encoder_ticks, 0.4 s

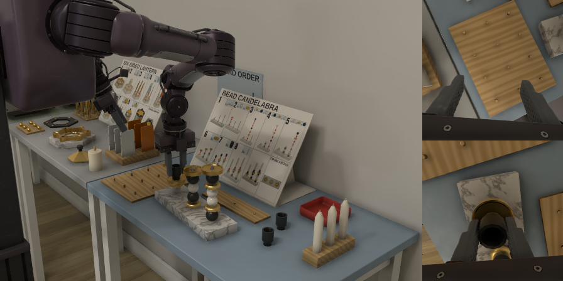R joints 76 8 -109 80 -67 -11 85, 428 8 103, 0 -1 -100, 98 -20 0, 32. L joints 79 84 -110 130 -38 -23 90, 393 247 197, 38 -23 -90, -51 -86 0, 70. Torso joints 919. Base. Camera -393 -1138 709, 60 72 -34, 77 -64 0
2912,2137,808,2962,1281,1928,3010,32,2952,3007,792,3527,1620,1789,3077,70,919,0,0,2048

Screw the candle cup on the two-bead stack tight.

2859,2155,883,2950,1237,1873,3384,22,2953,3007,793,3527,1619,1790,3077,70,918,0,0,2048
